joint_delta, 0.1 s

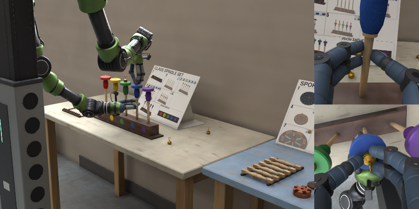R joints -23 26 80 31 -84 127, 586 52 263, -1 -4 -100, -18 -98 4, 7, tips 0 -12 144, 12 12 146, -12 12 146. L joints -12 1 52 127 -52 -51, 579 52 145, 98 -18 0, -18 -98 0, 6, tips 0 13 145, 12 -11 146, -12 -11 147. Torso joints 773. Base. Camera -946 -1530 740, 70 66 -26, 68 -73 0

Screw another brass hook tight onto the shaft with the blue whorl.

R471466552327616815493t500508497i500493498m500493498 L432493507673586382494t500489495i500510496m500510496 B500500500
